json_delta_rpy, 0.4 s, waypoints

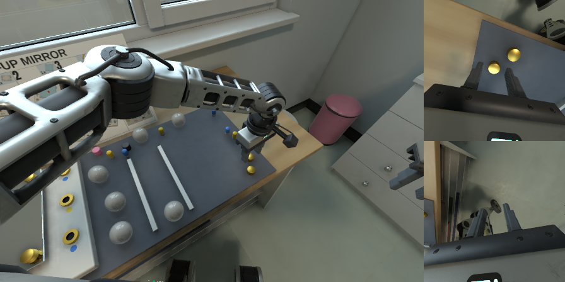R 301 -384 155, 0 0 -100, -38 -92 0, 36. L 442 -91 37, -1 0 -100, -65 76 1, 46. Base. Head 5 52. Camera 115 6 509, 61 5 -79, 8 -100 0

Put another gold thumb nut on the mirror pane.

{"left": {"position": {"x": 0.1, "y": -0.1, "z": -13.6}, "rotation": {"roll": -0.1, "pitch": -0.2, "yaw": 0.0}}}
